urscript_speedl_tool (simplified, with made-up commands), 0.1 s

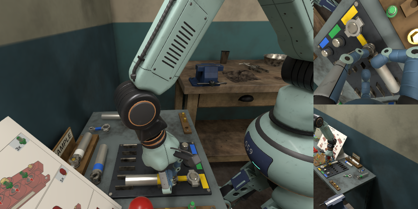R 40 380 304, 32 94 15, -85 35 -39, 9, tips 0 0 146, 16 9 108, -17 10 109. Base. Camera 432, 0 48 88, 100 1 0

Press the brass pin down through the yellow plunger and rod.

speedl(in_tool([-0.008, -0.022, -0.055, -0.51, -0.01, 0.00]), a=5)
rq_move(237)
set_thumb([0.000, -0.010, 0.005])
set_index([0.000, 0.000, 0.000])
set_middle([0.000, 0.000, 0.000])
set_base([0.000, 0.000, 0.00])
